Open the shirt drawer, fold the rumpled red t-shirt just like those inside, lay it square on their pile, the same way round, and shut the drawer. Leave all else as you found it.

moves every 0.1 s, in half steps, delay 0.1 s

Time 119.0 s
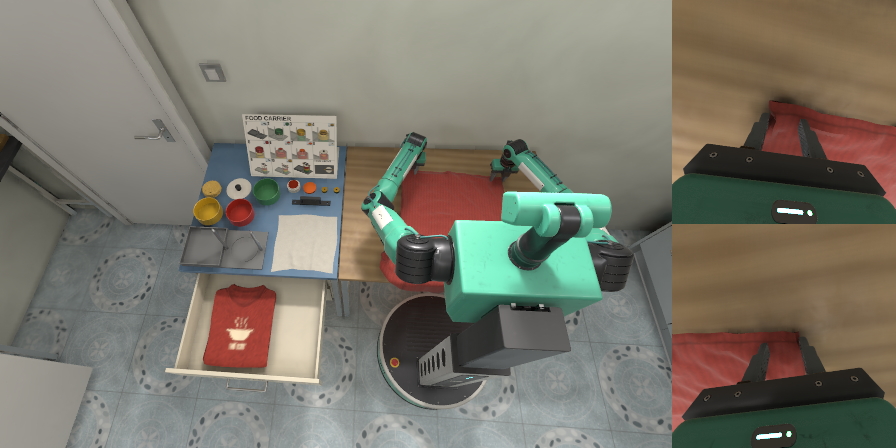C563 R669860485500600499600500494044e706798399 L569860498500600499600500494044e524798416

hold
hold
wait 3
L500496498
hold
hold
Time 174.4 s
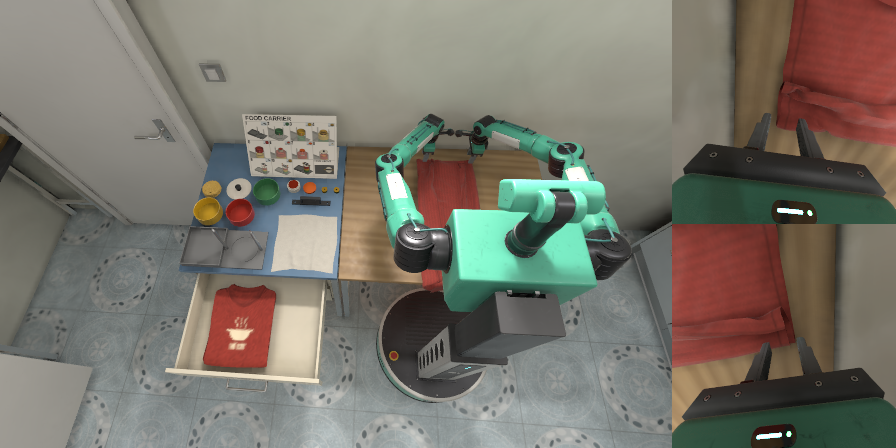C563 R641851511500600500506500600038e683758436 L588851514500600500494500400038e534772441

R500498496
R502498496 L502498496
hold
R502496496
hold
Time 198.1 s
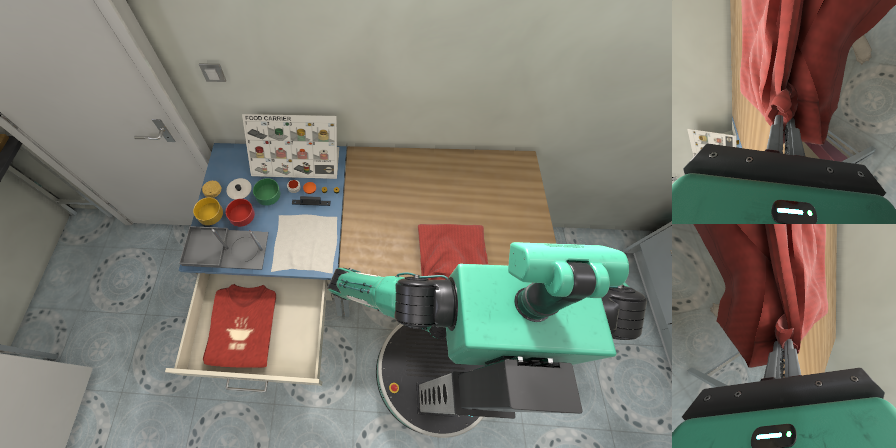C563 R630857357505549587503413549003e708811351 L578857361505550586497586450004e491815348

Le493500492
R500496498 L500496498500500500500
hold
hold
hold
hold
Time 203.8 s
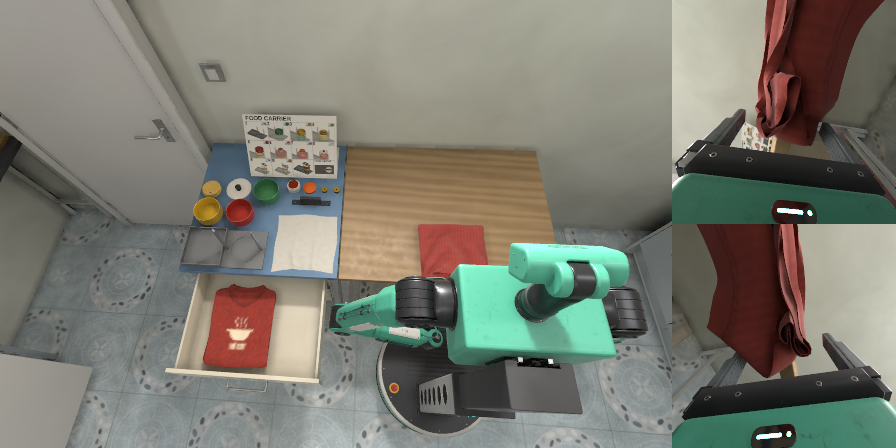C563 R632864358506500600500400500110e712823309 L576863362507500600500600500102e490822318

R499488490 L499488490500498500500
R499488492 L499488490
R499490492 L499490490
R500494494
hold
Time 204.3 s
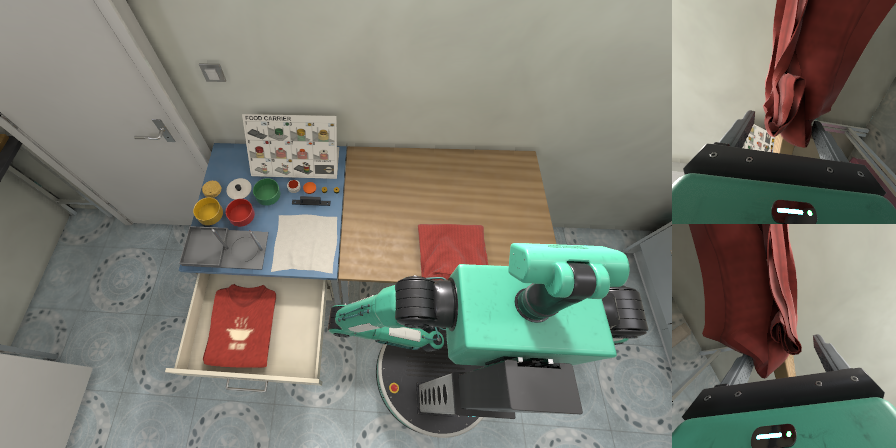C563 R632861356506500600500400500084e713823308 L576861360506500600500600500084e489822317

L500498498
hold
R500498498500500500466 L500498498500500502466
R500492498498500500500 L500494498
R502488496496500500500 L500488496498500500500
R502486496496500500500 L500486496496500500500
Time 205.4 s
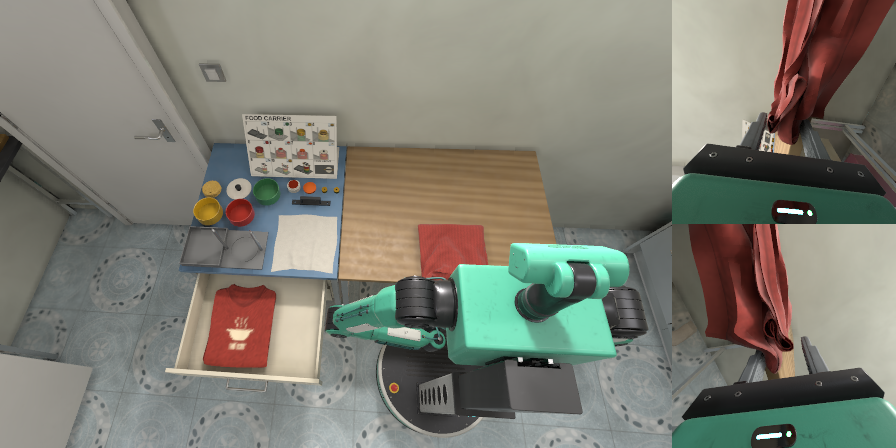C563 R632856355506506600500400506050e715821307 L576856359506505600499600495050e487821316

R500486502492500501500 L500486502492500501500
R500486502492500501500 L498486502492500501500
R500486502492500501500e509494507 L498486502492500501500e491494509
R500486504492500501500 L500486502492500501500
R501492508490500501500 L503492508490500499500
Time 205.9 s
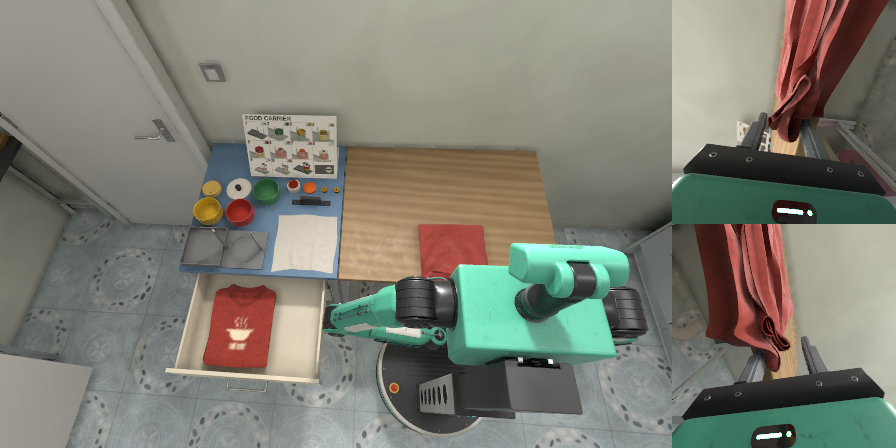C563 R632853356506514599501401514050e718820307 L576853360506513599499599487050e485819317

R501496510488500501500 L503496510488500501500
R501498512488500501500 L501498512488500501500
R501498512488500501500 L499500514486500501500
R501500512486500501500 L499500514486500501500
R501500512488500501500 L501498510488500501500
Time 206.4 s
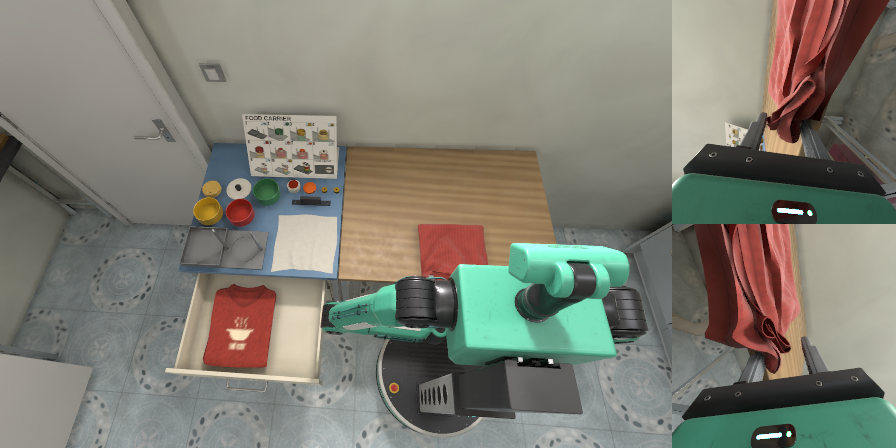C563 R633852360506525597502403525050e719819309 L576852363506525597498597475050e483818318

R500498506492500501500 L500498506
L500498500498500500500
hold
hold
hold
hold
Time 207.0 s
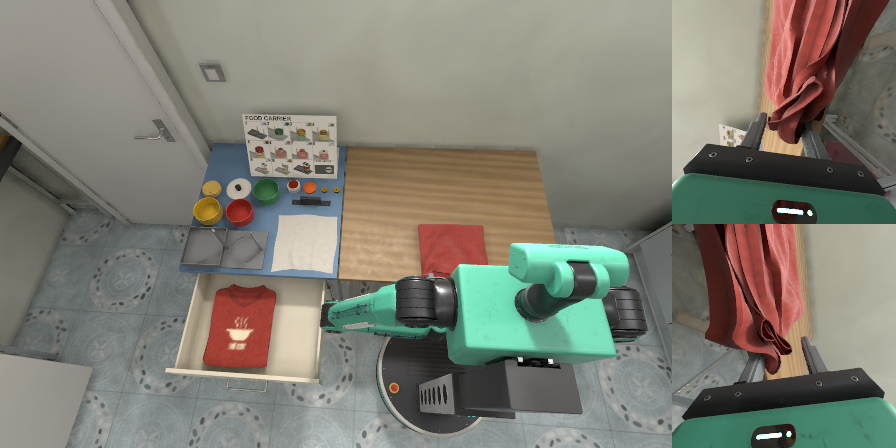C563 R633852361506530595502405530050e720818309 L576852364506529595498596471050e482817319

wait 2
R500498496510500499514 L502498494510500499514
R499496492520500499500 L501496492518500499500
R497494490522500499500 L499494490520500499500
R497494490522500499500e492506505 L497494490522500499500
R499494490522500499500 L499496490522500499500
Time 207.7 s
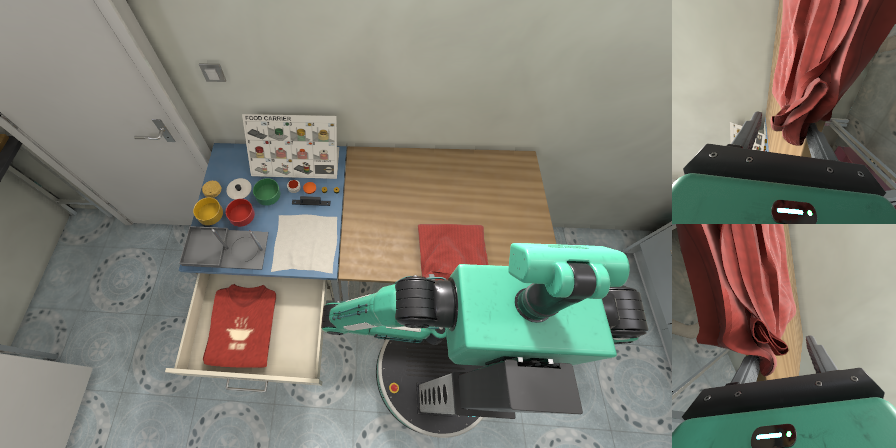C563 R632851360506517598501402517064e719819308 L576851363506517598499598483064e483818318

R499494492522500499500 L499494490522500499500
R499496490520500499500 L499494488522500499500e510506505
R499496490520500499500 L499494488520500499500
R499494490522500499500 L499494490520500499500
R499494490522500499500 L499496488522500499500
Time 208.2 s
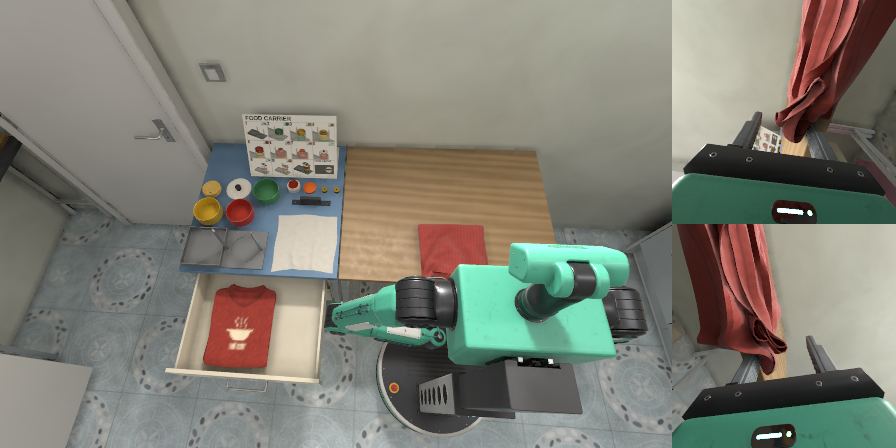C563 R632850358506497600500400497064e716821309 L576850361506497600500600503064e486820318

R499496490524500498500e489508489 L501498488524500498500
R499498490526500498500e486510475 L499498490526500498500
R499500490526500498500e484510469 L499498492526500498500e515510489
R499500490526500498500e484510469 L499498490526500498500e514510475
R499498492526500498500e482510471 L499500488526500498500e516510469
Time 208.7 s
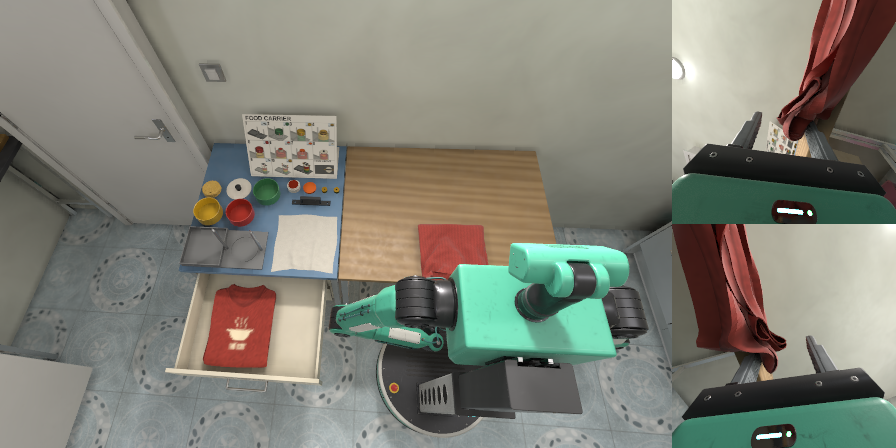C563 R632850355506474596498403474064e712823304 L576850358506474596502597526064e490822317

R499498492526500498500e480510473 L499500488526500498500e518510469
R499500490526500498500e478510473 L499500490526500498500e518510471
R501500490524500498500e478510475 L499500490524500498500e518510473
R501500492516500499500e485506487 L499500492516500499500e511506483
R500500496e494502496
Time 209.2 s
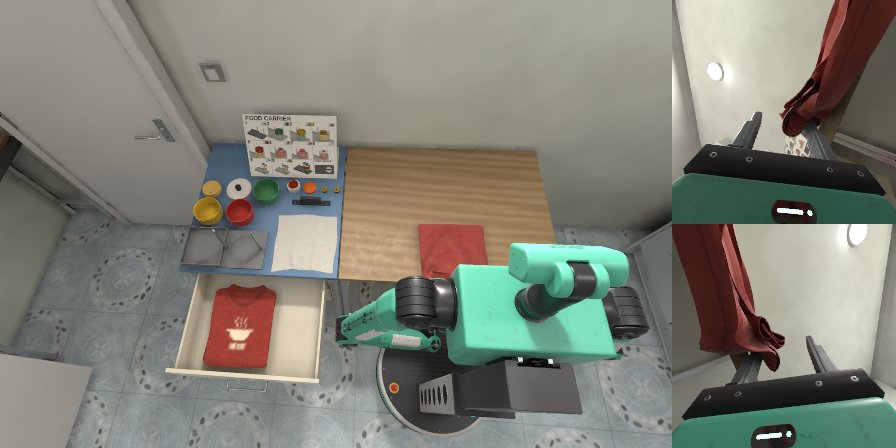C563 R632850353505452588497412453064e707826297 L576850355505453588503588547064e495825309

hold
hold
hold
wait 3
R500500498502500500500 L500500498
R499504492508500499500 L499504492508500499500
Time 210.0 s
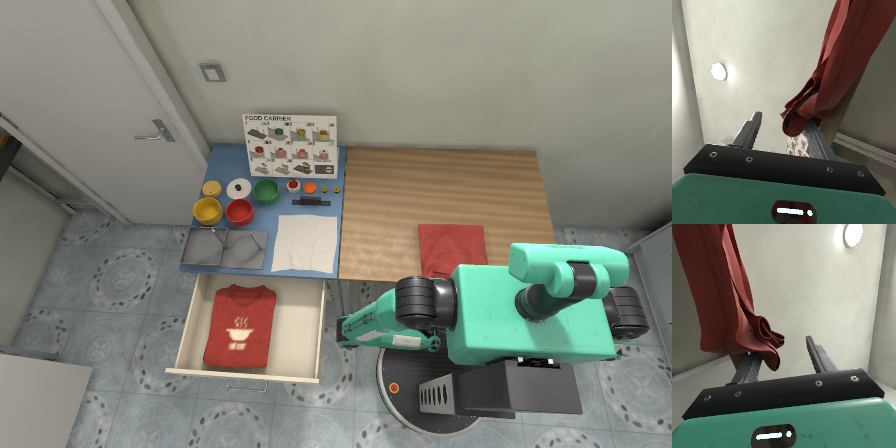C563 R632850353505452587497413452064e706826297 L576850355505452587503588548064e495826308

R499508484514500501500e481508487 L499508486514500499500e517508487
R499512480516500501500e475510480 L499512484516500499500e521508481
R499512478516500499500e473510484 L499514482516500499500e523508482
R499512478518500499500e473510488 L499514482518500499500e523510486
R499512482518502499500e471510490 L497514484518500499500e523510488
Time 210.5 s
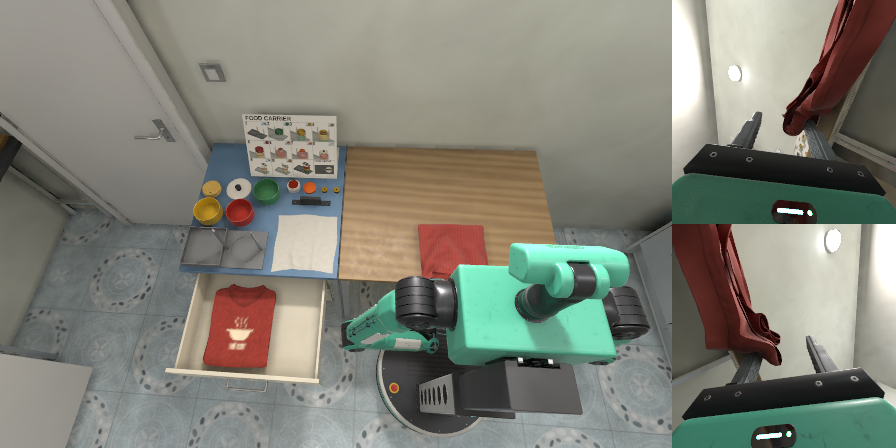C563 R632853349505440580497420441064e702828294 L575853352505441580504581559064e500827305

R499516488516502499500e469510492 L499516488516500499500e525510490
R500520494512500499500e470510494 L499520492514500499500e528510492
R500524496512500499500e468510498 L500522496512500499500e532510494
R500524496514500499500e464510498 L500522496512500499500e534510492
R500522496514500499500e459510491 L500522496514500499500e537510488
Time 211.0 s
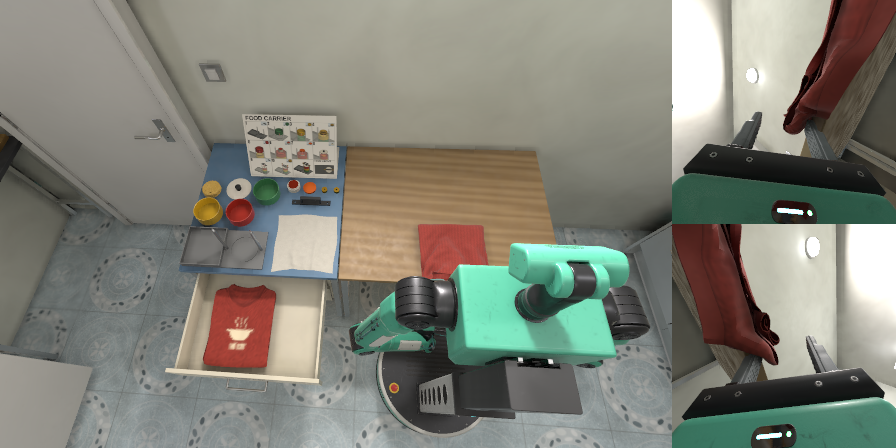C563 R632858346504430571496429430064e693831292 L575859349504430571505571570064e508830303

R500520496512500499500e459508483 L500522496512500499500e539510483
R500518506e465506488 L500518506506500500500e531506486
R501514514e476504498 L501512514e522504495
R501506512e488504501 L501506512e510504499
L500502506
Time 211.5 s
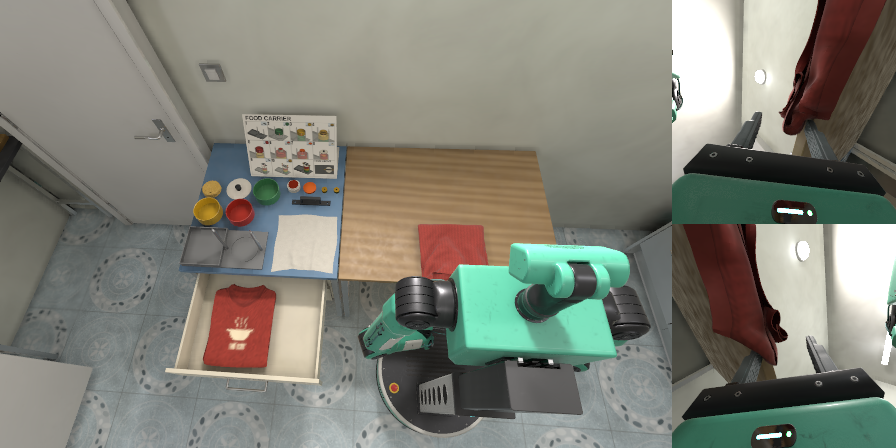C563 R632863348504425566496434425064e684833290 L575863351504425566505566575064e516832300

R500500500
hold
hold
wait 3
L500506496502500500500e513502491
L500514496e527504484
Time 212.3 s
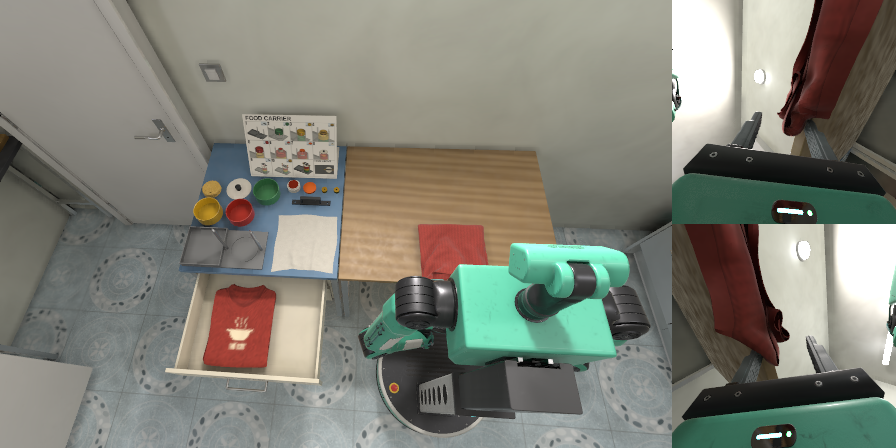C563 R632864348504425566496434425064e684833290 L575864351504425566505566575064e517833300

L500518496504498500500e535504478
L500518496e538504471
L502518496502500500500e544502467
L500516494e544500467
L500510496e529500480
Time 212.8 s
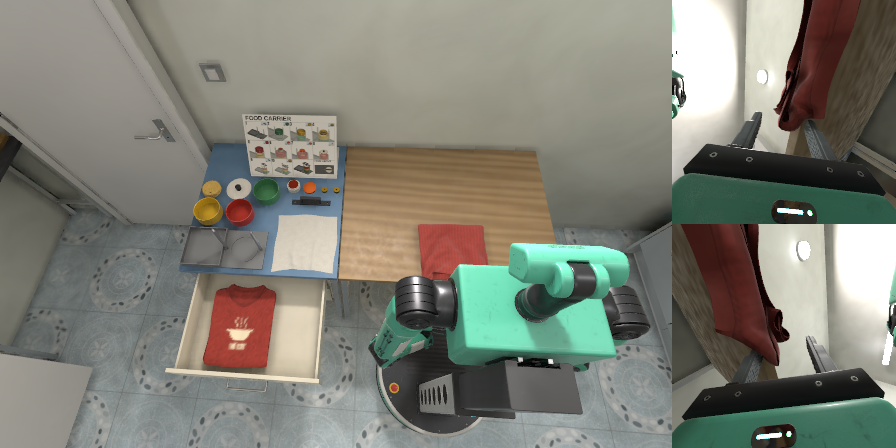C563 R632864348504425566496434425064e684833290 L575869350504423564505564576064e526833294

L500504498
hold
hold
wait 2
L498500506500500500482
L497500514
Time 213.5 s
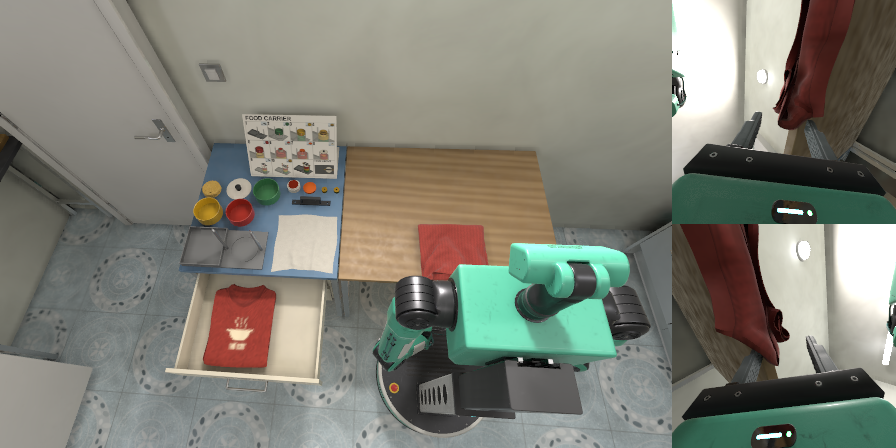C563 R632864348504425566496434425064e684833290 L575870350504424564504564576064e530833291

L495500516
L495500514
L497492508
L500482502
L502478498
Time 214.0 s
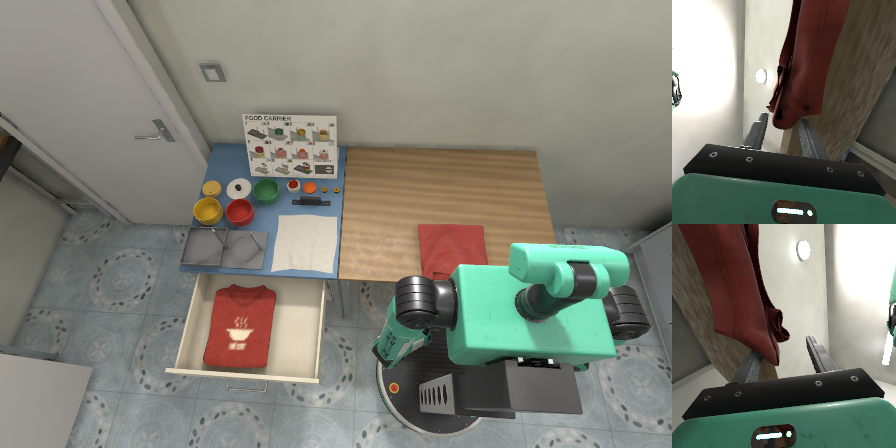C563 R632864348504425566496434425064e684833290 L574869354504424564504564576046e529834293

L500480498
hold
L500496500
hold
hold
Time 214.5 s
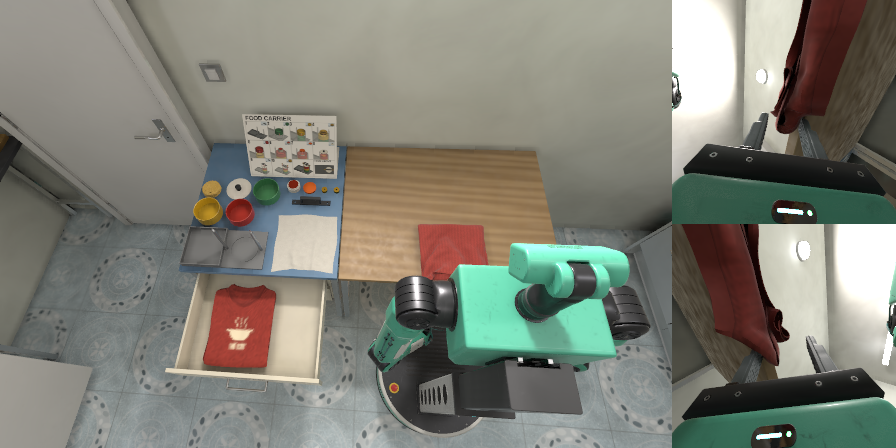C563 R632864348504425566496434425064e684833290 L574866354504424564505565576046e525833291

hold
hold
hold
L500500500
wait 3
L500502498500500500460
L500504496500500500460
L500502498500500500460
L500500500500500500490
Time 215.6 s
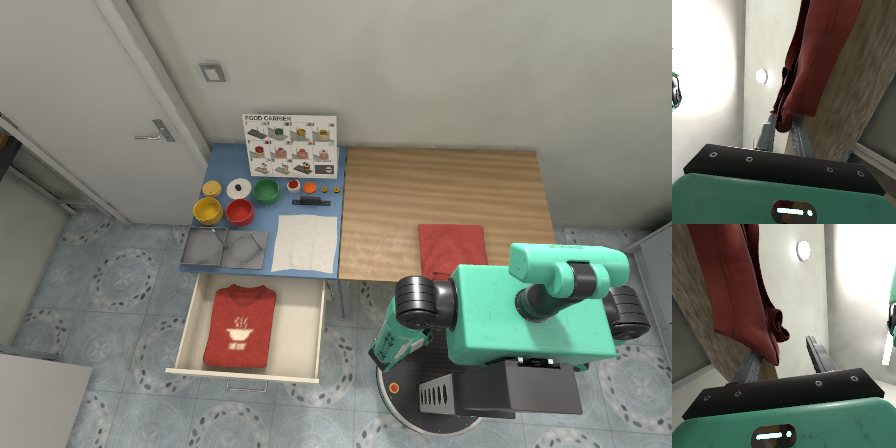C563 R632864348504425566496434425064e684833290 L574867354504424564504565576012e526833291

L500498500500500500495
hold
L500500498
hold
hold
hold
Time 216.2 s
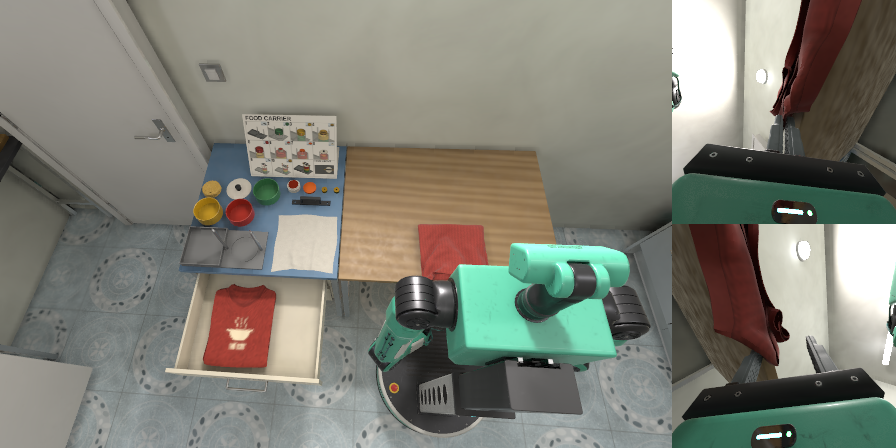C563 R632864348504425566496434425064e684833290 L574867354504424564504565576004e526833291

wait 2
L500494496500500500540
R500498500502502500500 L500492494500500500540
L501490492500500500540
R500498500502500500500 L501490492500500500536
L501490492
L499490492
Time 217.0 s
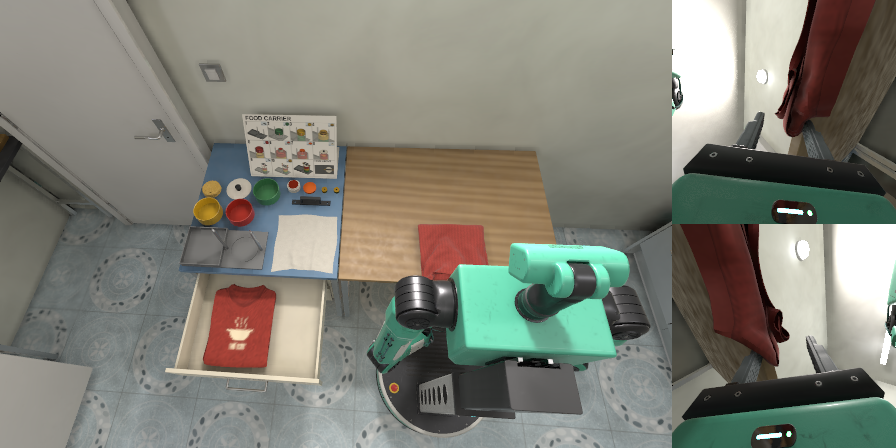C563 R632863348504424565495435425064e683833290 L575865352504424565504565576064e524832289

R498492500 L500488496498500500500
R498486502 L500486500
R500486502 L500486502
R502486502498500500500 L500486502
R500486502 L500488502
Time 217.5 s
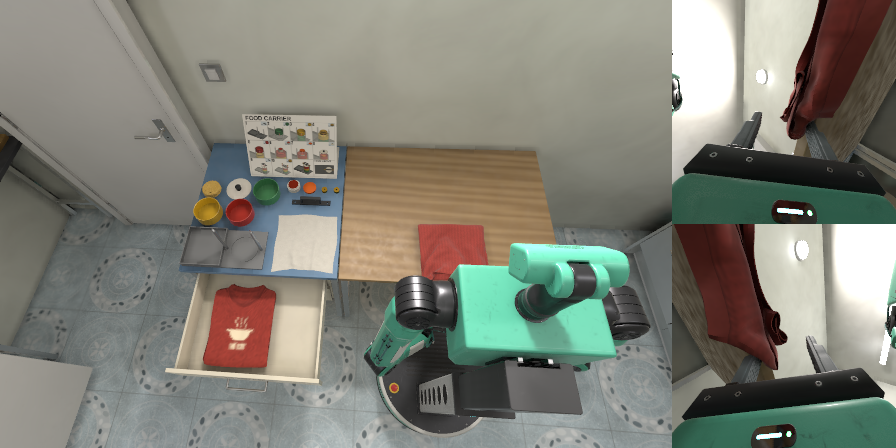C563 R632861349504424565495435424064e685833290 L575861352504424565504565576064e522831287

R500488500 L500488500
R500488498 L500488498
R500488498 L500488498
R500488498 L500488500
R500488500 L500488500e495496488
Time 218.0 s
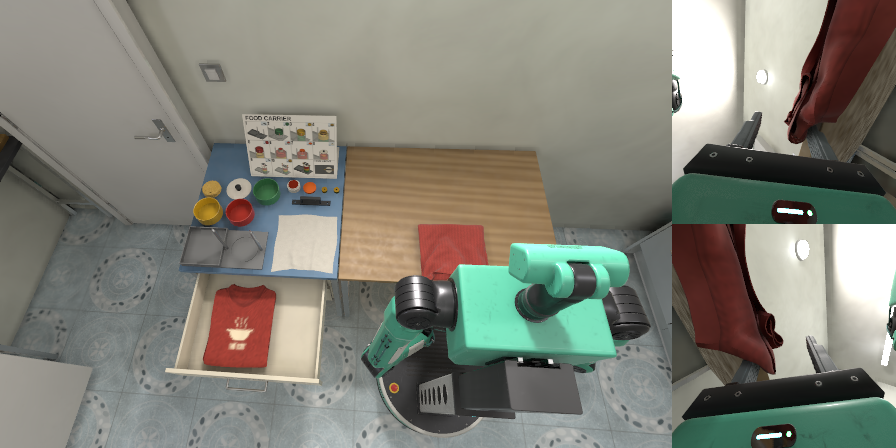C563 R632858349504425566495434425064e688832289 L575858352504424565504565576064e519831286

hold
hold
hold
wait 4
R501490508490500501486 L501490508488500501486
R501484514478498501500 L501484516476502502500
